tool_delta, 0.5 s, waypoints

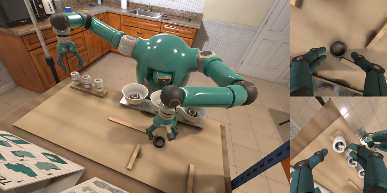R -375 429 703, 1 100 0, 82 -1 57, 55, tips 0 -37 145, 12 35 147, -12 36 147. L 115 519 338, 2 100 0, -99 2 -11, 63, tips 0 41 146, 12 -40 147, -12 -40 147. Base. Camera 1462, 6 65 75, 100 -9 0

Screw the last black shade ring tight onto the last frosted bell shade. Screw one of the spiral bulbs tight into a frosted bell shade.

R499502536500500500501t500501500i500500500m500500500 L498501520500500500489t500492500i500507500m500508500 B500500501
